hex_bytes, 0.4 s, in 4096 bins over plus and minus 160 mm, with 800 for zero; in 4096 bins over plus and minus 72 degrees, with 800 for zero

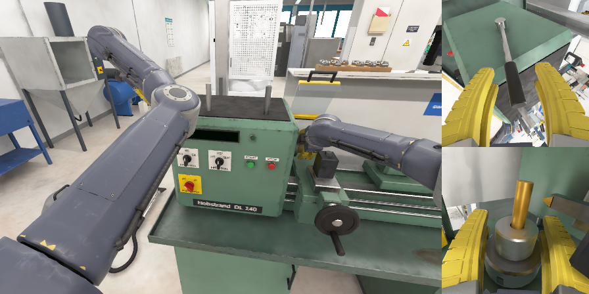R 358 416 753, 13 65 75, -10 76 -64, 81. L -222 208 755, 45 79 42, 14 -52 84, 62. Camera 719, 0 49 87, 100 0 0

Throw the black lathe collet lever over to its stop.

7FA8257FB6BC7FF7FD8C1800800800800800800737
